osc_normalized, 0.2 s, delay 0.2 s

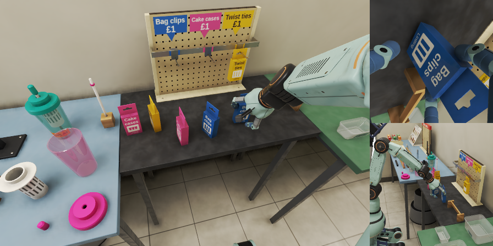R 501 -141 81, 57 -7 -82, 81 -10 57, 70, tips 0 -49 147, 34 20 147, -34 20 147. Base. Camera 85 191 517, 67 -16 -72, -24 -97 0

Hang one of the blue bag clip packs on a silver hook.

[0.033, 0.093, 0.137, 0.000, 0.000, 0.018, 0.24, 0.000, 0.000, 0.000, 0.000, 0.000, 0.000, 0.000, 0.000, 0.000, 0.000, 0.000, 0.000]
